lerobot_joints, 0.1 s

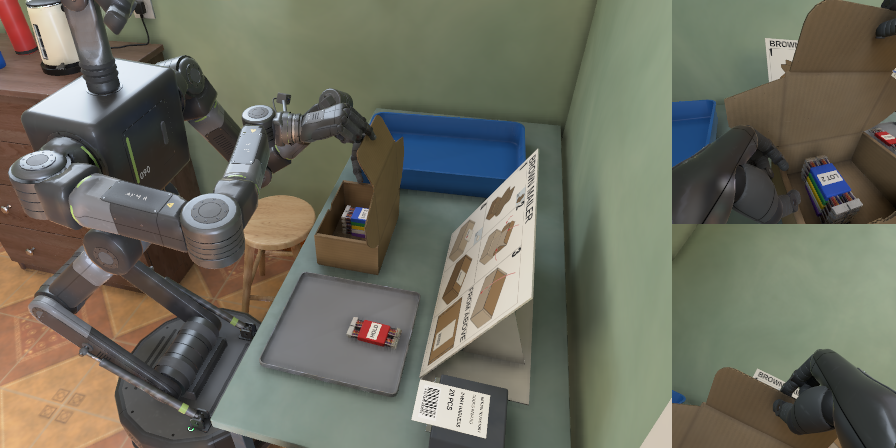R joints 89 5 -87 108 -4 -91 95, 525 133 1067, 75 26 -61, 64 -1 77, 0, tips 16 44 123, 16 55 126, 6 45 63, -10 42 56, -22 42 51. L joints 22 16 19 111 56 -87 13, 496 245 888, 10 -67 -73, -99 0 -14, 15, tips 15 -26 124, 15 -68 125, 6 -44 74, -10 -40 66, -21 -39 60. Torso joints 239. Base. Camera 770 -780 1617, -26 73 -63, 95 30 -5
{"right_j1.pos": 89.0, "right_j2.pos": 5.0, "right_j3.pos": -86.6, "right_j4.pos": 107.6, "right_j5.pos": -3.6, "right_j6.pos": -90.6, "right_j7.pos": 95.4, "right_grip.pos": 0, "right_thumb_x.pos": 15.7, "right_thumb_y.pos": 43.6, "right_thumb_z.pos": 123.0, "right_index_x.pos": 16.2, "right_index_y.pos": 54.7, "right_index_z.pos": 125.7, "right_middle_x.pos": 6.5, "right_middle_y.pos": 44.9, "right_middle_z.pos": 62.8, "right_ring_x.pos": -10.0, "right_ring_y.pos": 42.3, "right_ring_z.pos": 55.8, "right_little_x.pos": -21.8, "right_little_y.pos": 41.7, "right_little_z.pos": 51.3, "left_j1.pos": 22.0, "left_j2.pos": 15.9, "left_j3.pos": 19.2, "left_j4.pos": 110.7, "left_j5.pos": 55.9, "left_j6.pos": -87.1, "left_j7.pos": 13.0, "left_grip.pos": 15, "left_thumb_x.pos": 15.1, "left_thumb_y.pos": -25.9, "left_thumb_z.pos": 123.9, "left_index_x.pos": 15.2, "left_index_y.pos": -67.8, "left_index_z.pos": 125.5, "left_middle_x.pos": 6.3, "left_middle_y.pos": -43.5, "left_middle_z.pos": 74.2, "left_ring_x.pos": -9.9, "left_ring_y.pos": -40.4, "left_ring_z.pos": 65.9, "left_little_x.pos": -21.4, "left_little_y.pos": -39.3, "left_little_z.pos": 59.8, "t1.pos": 238.9, "forward.pos": 0.0, "left.pos": 0.0, "turn_left.pos": 0.0}

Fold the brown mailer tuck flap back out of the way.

{"right_j1.pos": 86.5, "right_j2.pos": 4.7, "right_j3.pos": -92.8, "right_j4.pos": 108.6, "right_j5.pos": -14.0, "right_j6.pos": -92.3, "right_j7.pos": 98.4, "right_grip.pos": 0, "right_thumb_x.pos": 18.9, "right_thumb_y.pos": 72.7, "right_thumb_z.pos": 107.3, "right_index_x.pos": 23.5, "right_index_y.pos": 21.2, "right_index_z.pos": 106.3, "right_middle_x.pos": 6.5, "right_middle_y.pos": 44.3, "right_middle_z.pos": 63.3, "right_ring_x.pos": -10.1, "right_ring_y.pos": 42.5, "right_ring_z.pos": 55.5, "right_little_x.pos": -21.4, "right_little_y.pos": 41.3, "right_little_z.pos": 51.7, "left_j1.pos": 21.6, "left_j2.pos": 15.7, "left_j3.pos": 19.2, "left_j4.pos": 110.5, "left_j5.pos": 55.7, "left_j6.pos": -86.8, "left_j7.pos": 12.5, "left_grip.pos": 21, "left_thumb_x.pos": 7.9, "left_thumb_y.pos": -20.9, "left_thumb_z.pos": 124.1, "left_index_x.pos": 14.4, "left_index_y.pos": -67.9, "left_index_z.pos": 125.7, "left_middle_x.pos": 6.2, "left_middle_y.pos": -43.5, "left_middle_z.pos": 74.0, "left_ring_x.pos": -9.9, "left_ring_y.pos": -40.4, "left_ring_z.pos": 65.9, "left_little_x.pos": -21.1, "left_little_y.pos": -39.3, "left_little_z.pos": 59.9, "t1.pos": 238.5, "forward.pos": 0.0, "left.pos": 0.0, "turn_left.pos": 0.0}
